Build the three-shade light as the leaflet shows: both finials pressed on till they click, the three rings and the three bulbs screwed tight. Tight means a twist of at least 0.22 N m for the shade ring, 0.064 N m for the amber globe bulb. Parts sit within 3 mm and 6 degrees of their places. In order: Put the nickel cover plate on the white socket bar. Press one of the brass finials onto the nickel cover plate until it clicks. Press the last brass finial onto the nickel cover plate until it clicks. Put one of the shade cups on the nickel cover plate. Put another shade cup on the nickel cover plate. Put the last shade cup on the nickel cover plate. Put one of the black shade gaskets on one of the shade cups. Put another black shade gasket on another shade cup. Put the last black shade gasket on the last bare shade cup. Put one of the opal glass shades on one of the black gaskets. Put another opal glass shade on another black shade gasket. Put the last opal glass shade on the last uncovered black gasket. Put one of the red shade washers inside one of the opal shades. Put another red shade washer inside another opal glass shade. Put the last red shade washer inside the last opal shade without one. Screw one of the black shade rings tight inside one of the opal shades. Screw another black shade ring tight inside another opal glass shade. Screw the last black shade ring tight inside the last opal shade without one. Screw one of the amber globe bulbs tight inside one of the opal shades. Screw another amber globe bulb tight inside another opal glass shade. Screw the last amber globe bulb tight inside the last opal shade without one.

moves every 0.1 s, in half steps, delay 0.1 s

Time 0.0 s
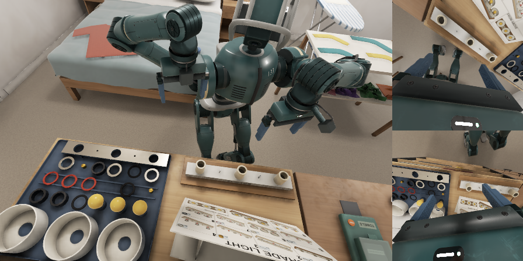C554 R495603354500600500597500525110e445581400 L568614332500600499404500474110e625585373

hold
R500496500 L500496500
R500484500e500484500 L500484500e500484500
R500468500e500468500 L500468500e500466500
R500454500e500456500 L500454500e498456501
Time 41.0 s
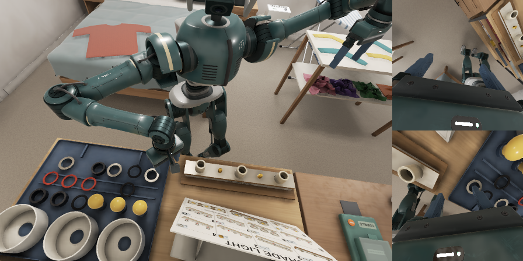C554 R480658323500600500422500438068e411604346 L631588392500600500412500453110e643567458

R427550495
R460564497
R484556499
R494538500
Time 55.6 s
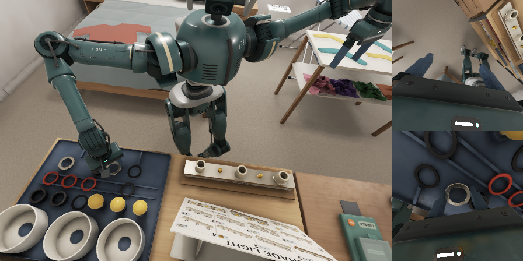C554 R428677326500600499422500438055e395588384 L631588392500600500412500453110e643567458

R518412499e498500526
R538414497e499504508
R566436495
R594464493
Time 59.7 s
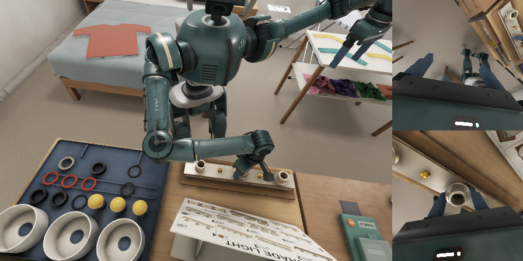C554 R554672324500600500421500438055e480620319 L631588392500600500412500453110e643567458

R500514500
hold
R500504500
hold
R500504500500498500514
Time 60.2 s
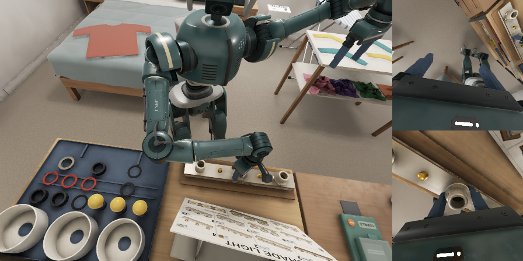C554 R554673324500600500421500438055e479621319 L631588392500600500412500453110e643567458

R500504500500498500513
hold
hold
hold
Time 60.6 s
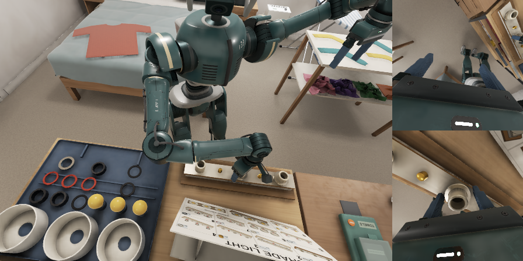C554 R554674324500600500422500438069e479621319 L631588392500600500412500453110e643567458

hold
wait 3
R500482500
R498462500
R486440499
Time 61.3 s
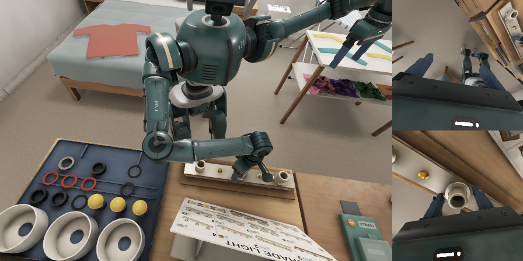C554 R554671324500600500422500438068e479620319 L631588392500600500412500453110e643567458

R466430501
R434442499
R406466499
R390484498
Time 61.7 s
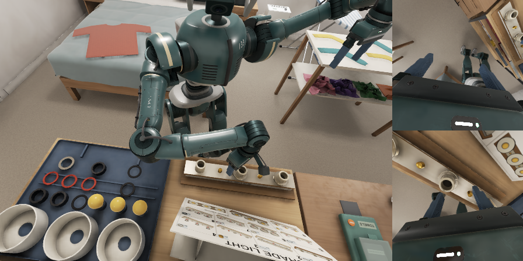C554 R544659324500600499422500438068e472615318 L631588392500600500412500453110e643567458

R388494498
R388500498
R388502498502502502500
R386502500
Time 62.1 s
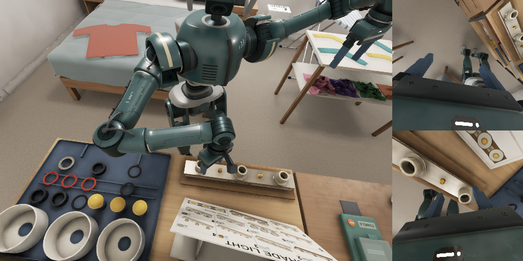C554 R520657323500600499422500438068e449613321 L631588392500600500412500453110e643567458

R386502500502500500500
R386502500
R386500502
R388500502
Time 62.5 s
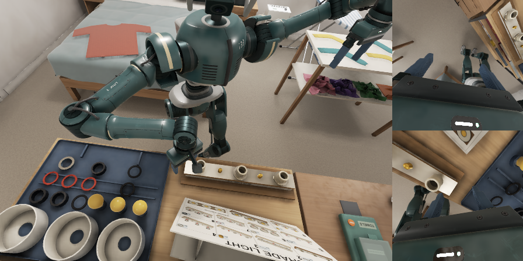C554 R495657323501600499422500438068e424609333 L631588392500600500412500453110e643567458

R388502504
R388500504
R388500506502500500500
R388500506
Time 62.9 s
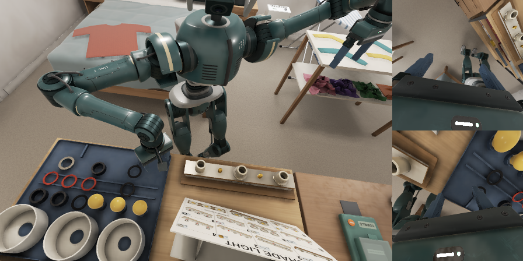C554 R471657324500600499422500438068e405600354 L631588392500600500412500453110e643567458

R386502506e462460607
R388502508500502500500e473470602
R388500508
R388500508
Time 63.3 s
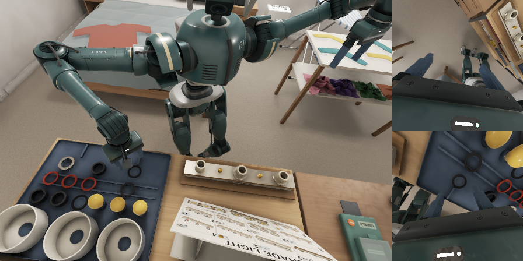C554 R447657325500600500421500438068e396591377 L631588392500600500412500453110e643567458

R388500510
R388502510
R386502510500500500500e502490558
R388502510e502498550
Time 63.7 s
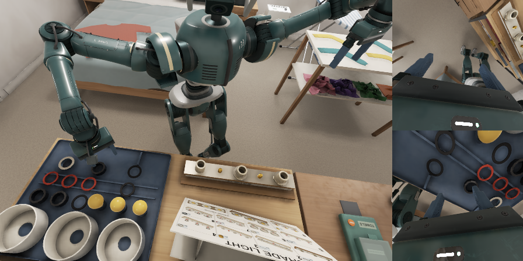C554 R423657327500600500421500438068e395585394 L631588392500600500412500453110e643567458

R388500510e503500536
R388502510e502500526
R389506512e501504518
R390516510
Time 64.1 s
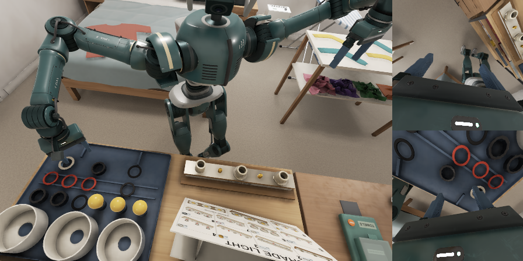C554 R398657330500600500421500438068e396585402 L631587392500600500412500453110e643567458

R400530509
R430552505
R462564503
R486556499
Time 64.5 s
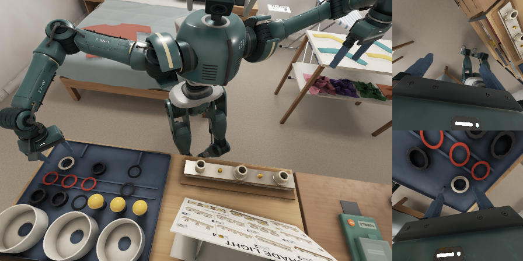C554 R380666332500600500421500438068e395587402 L631588392500600500412500453110e643567458

R498538498e497514492
R502520500
hold
hold
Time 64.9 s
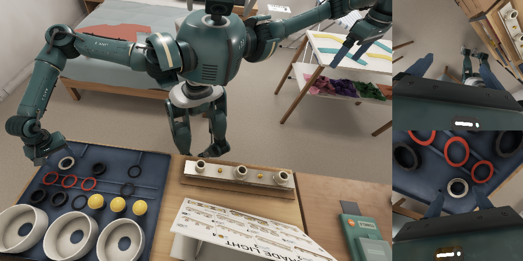C554 R379673332500600500421500438068e395590400 L631587392500600500412500453110e643567458

hold
hold
R498512500
R498526502
R500534500
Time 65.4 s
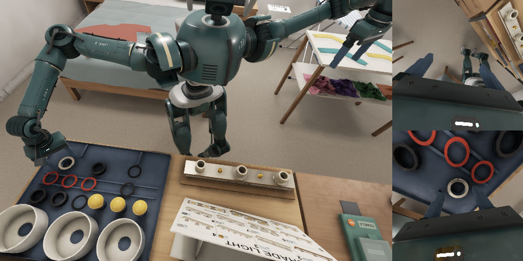C554 R379674332500600500421500438068e395590399 L631588392500600500412500453110e643567458

R500532500
R498526500
R498520500
R500512500
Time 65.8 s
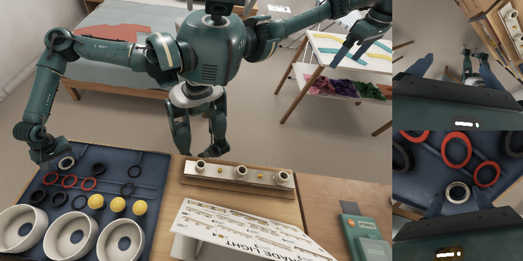C554 R379680332500600500421500438068e394592397 L631588392500600500412500453110e643567458

hold
hold
hold
R500498500500500500478
hold
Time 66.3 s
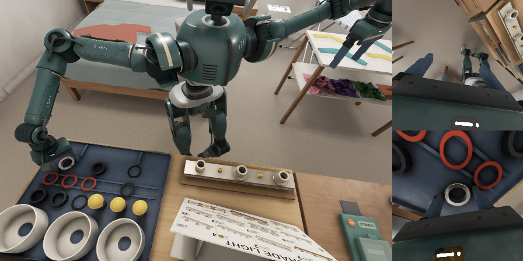C554 R379682332500600500421500438068e394592396 L631588392500600500412500453110e643567458

hold
hold
hold
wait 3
R500484502
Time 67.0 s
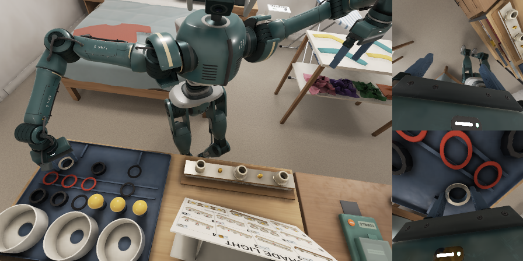C554 R379682332500600500421500438056e394592396 L631588392500600500412500453110e643567458

R500464502e501496516
R500440500e501492520
R504422498
R518412499
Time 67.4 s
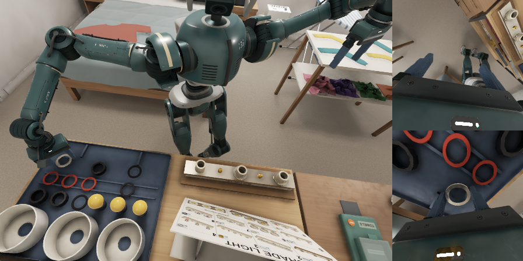C554 R379674332500600500421500438056e395591400 L631587392500600500412500453110e643567458

R540416499
R570440497
R594466493e503492510
R606486492
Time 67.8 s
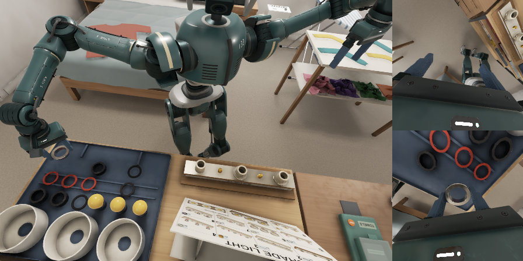C554 R387658331499600500421499438056e396585404 L631588392500600500412500453110e643567458

R608494492
R610498492
R610500492
R608500492e495510462
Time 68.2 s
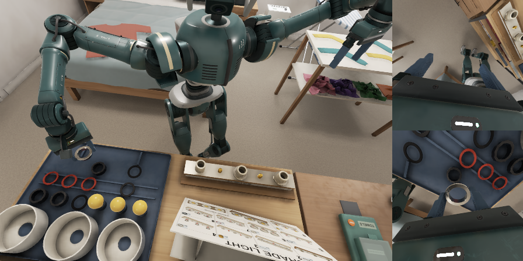C554 R410656330499600500421499438056e396584402 L631588392500600500412500453110e643567458

R608500492e496514450
R608500492e498516440
R608500492e501520428
R608498492500500500500e502526422
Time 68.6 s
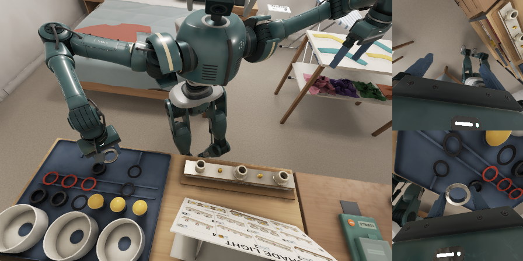C554 R434656328500600500421500438056e395586391 L631588392500600500412500453110e643567458

R608498494
R608500494
R608500494500500500500
R608500498
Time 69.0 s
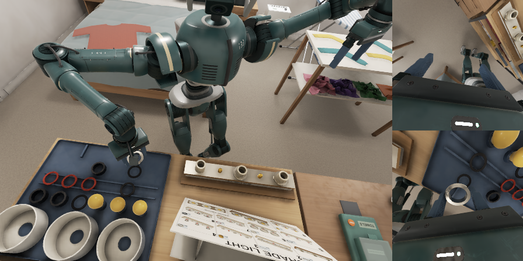C554 R457656327500600500421500438056e398592372 L631588392500600500412500453110e643567458

R608500500
R608500502
R609498506498498500500
R607498514e589538405
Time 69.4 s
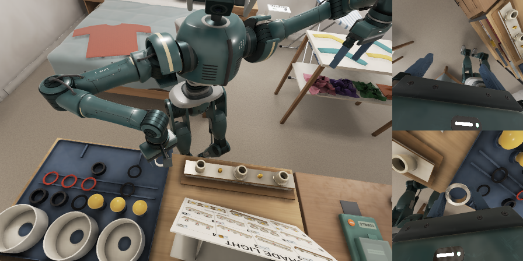C554 R480656327500600500421500438056e409603349 L631588392500600500412500453110e643567458

R602500525e590532419
R585504534
R563508543
R539512533
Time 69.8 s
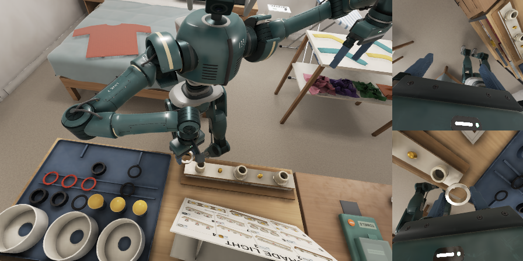C554 R502656332500600500422500438056e427611331 L631588392500600500412500453110e643567458

R522516520500500500500
R509512509
hold
R500500500
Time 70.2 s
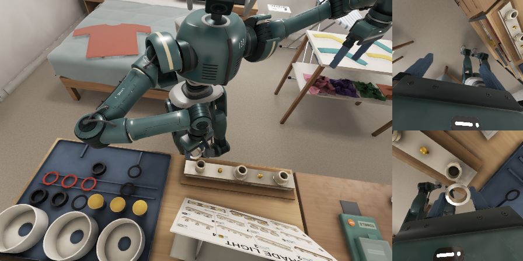C554 R508659337500600500422500438056e434614328 L631588392500600500412500453110e643567458

hold
hold
R509500487
R520500474
R529502462
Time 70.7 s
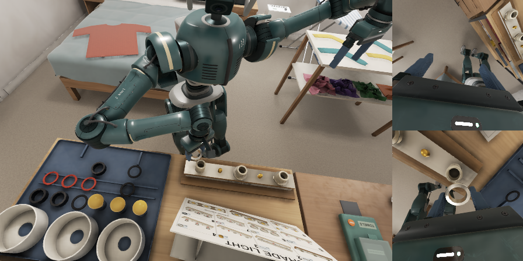C554 R509659335500600500422500438056e435614327 L631587392500600500412500453110e643567458

R533508457
R522518470
R511528487
R502532498
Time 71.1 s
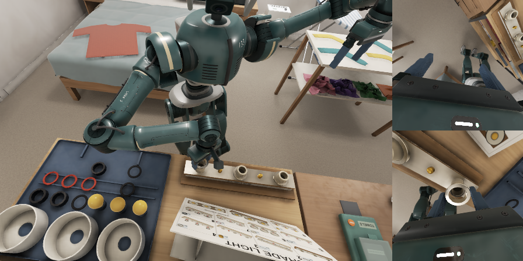C554 R514662328500600500422500438056e440616325 L631588392500600500412500453110e643567458

R500534500
R500534500
R500532500
R500528500
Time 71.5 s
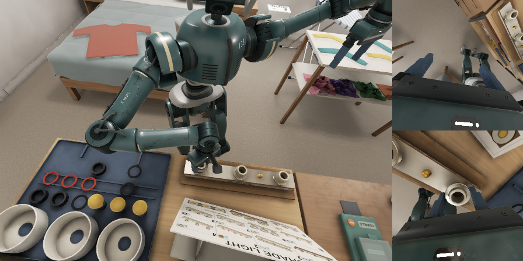C554 R514669328500600500422500438056e440619326 L631588392500600500412500453110e643567458

R500524500
R500514500
hold
hold
R500506500500500500514
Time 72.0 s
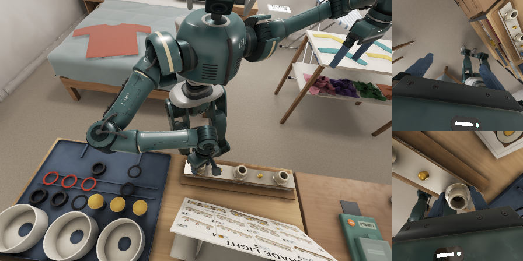C554 R514673328500600500422500438056e439620326 L631587392500600500412500453110e643567458

R500506500500500500512
hold
R500498500
hold
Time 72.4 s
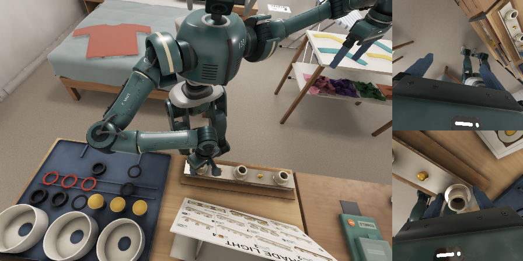C554 R514673328500600500422500438070e439621327 L631588392500600500412500453110e643567458

hold
hold
hold
hold
R500484500
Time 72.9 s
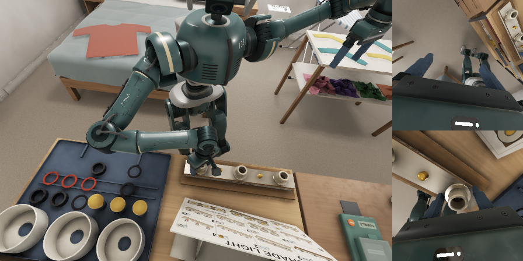C554 R514673328500600500422500438068e439620326 L631588392500600500412500453110e643567458

R498464500
R488444499
R472434498500502500500
R441444492500508500500
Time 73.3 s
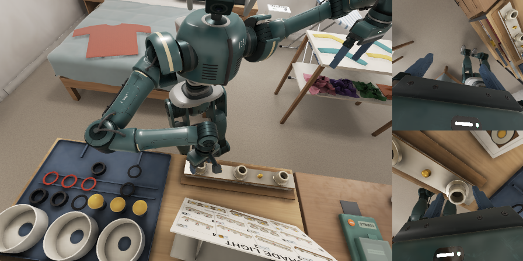C554 R513666328500600500422500438068e439618326 L631588392500600500412500453110e643567458

R413464490502516500500
R397482490502528500500
R393492488500540500500
R393498488500546500500
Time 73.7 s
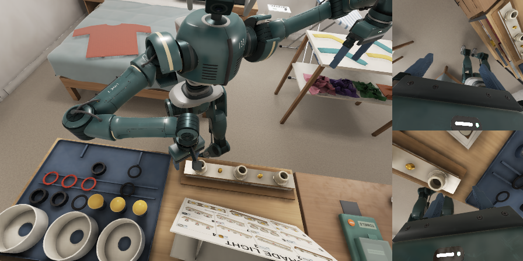C554 R497657326501600500415500448068e422610335 L631588392500600500412500453110e643567458

R393500490502548500500
R393500492502548500500
R393500492500546502500e445454592
R394502498500546502500e453458598
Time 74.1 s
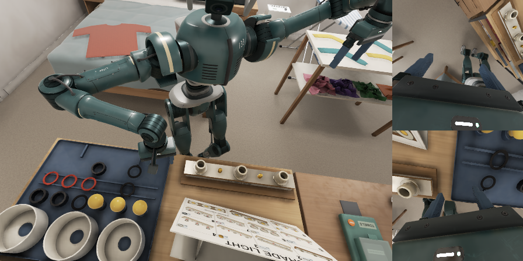C554 R474657324501600500402501480068e405599354 L631588392500600500412500453110e643567458

R396506504500542500500e465458597
R411528515500530500500e476466582
R433552521500516500500e488474557
R463568515
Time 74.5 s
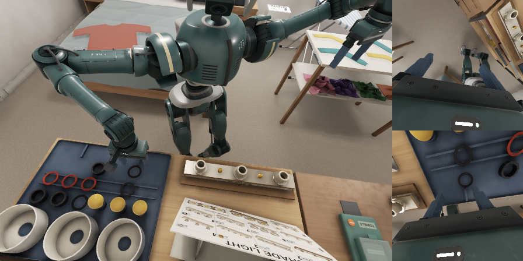C554 R452660325500600500400500509068e397591374 L631587392500600500412500453110e643567457

R486570505
R500556500
R500536500
R500516500
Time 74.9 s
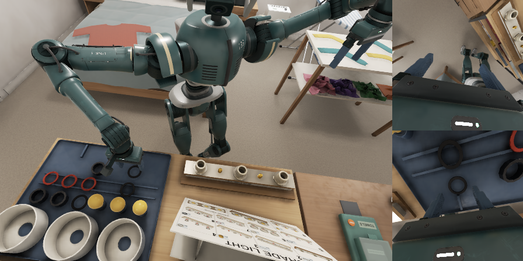C554 R447673326500600500401500511068e397590375 L631588392500600500412500453110e643567457

hold
hold
R500500500
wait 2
R500512500
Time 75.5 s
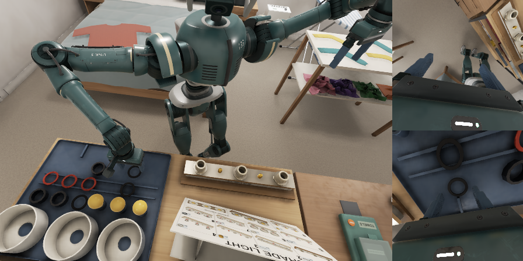C554 R447675326500600500401500511068e397590374 L631588392500600500412500453110e643567457

R500524500
R502532500
R502532502
R500528502
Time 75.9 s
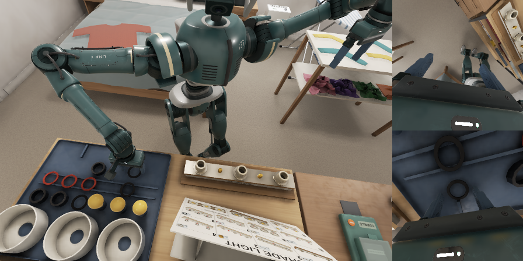C554 R448681326500600500401500511068e398591372 L631588392500600500412500453110e643567457

R500520500
hold
R500502500
hold
hold
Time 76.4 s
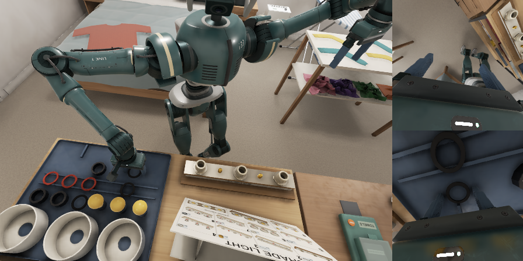C554 R448684327500600500401500511068e398592370 L631588392500600500412500453110e643567457

R500502500500500500477
hold
hold
hold
hold
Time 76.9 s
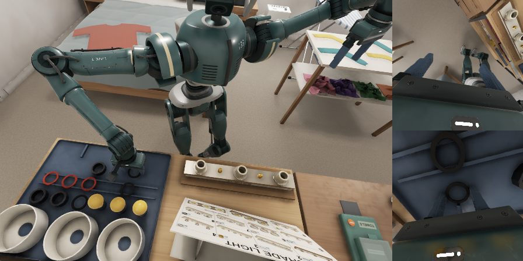C554 R448684327500600500401500511055e398592370 L631588392500600500412500453110e643567457

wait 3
R500484500
R500462500
R500436500
R504418500
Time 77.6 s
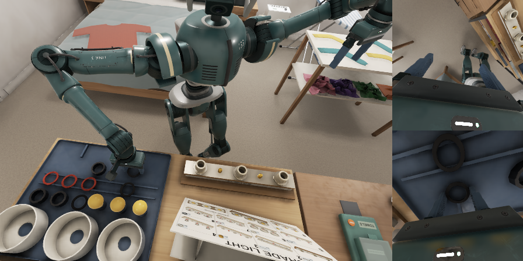C554 R447680327500600499401500511055e398591372 L631588392500600500412500453110e643567457

R518410499e494500523
R538412497
R570436495
R596466495
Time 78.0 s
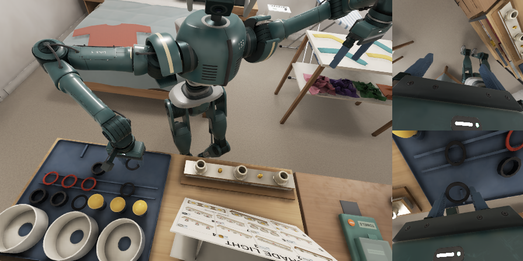C554 R451662326500600499401500512055e397590376 L631588392500600500412500453110e643567457

R610486494
R612494494
R612498494500500500500
R612500492
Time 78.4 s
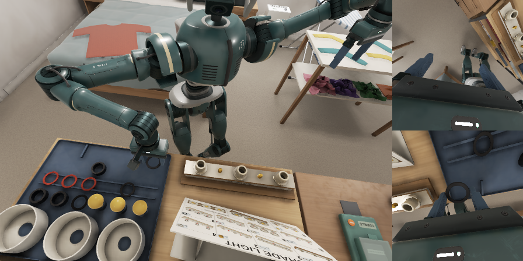C554 R473657325500600500401500512055e404600355 L631588392500600500412500453110e643567457

R612500492e589544403
R612500494498500500500e598536413
R612500494e607530422
R610500494
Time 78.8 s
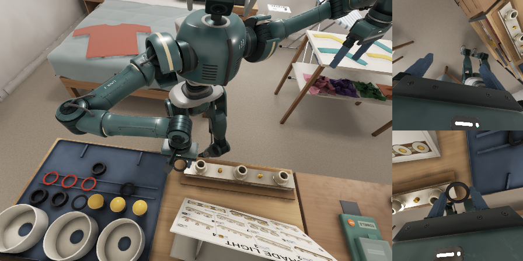C554 R497657324500600500401500512055e423610334 L631587392500600500412500453110e643567458

R610498494
R610500494
R612500494
R612500494
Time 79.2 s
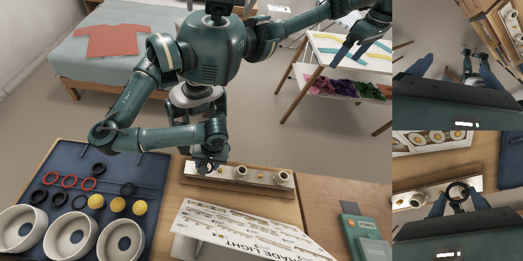C554 R521657323500600500401500512055e447615322 L631587392500600500412500453110e643567457

R612498494498500500500
R610500494
R610500492
R610500492
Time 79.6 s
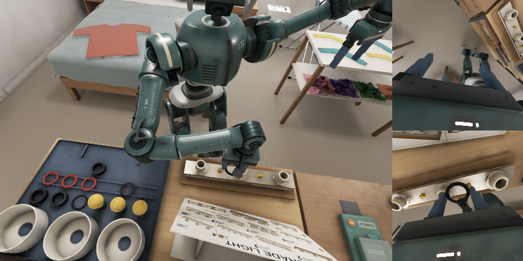C554 R545657322499600500401499512055e472616318 L631588392500600500412500453110e643567457

R612498494
R612498492
R612500492
R608504492
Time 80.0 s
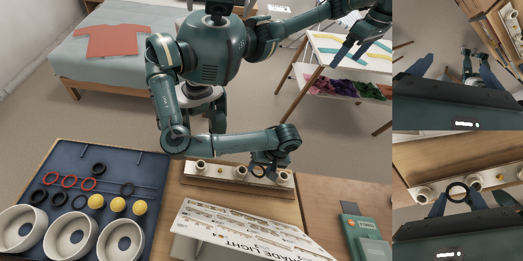C554 R569657320499600501401499512055e496613321 L631588392500600500412500453110e643567457

R596508493
R582510492
R556516494
R532518494
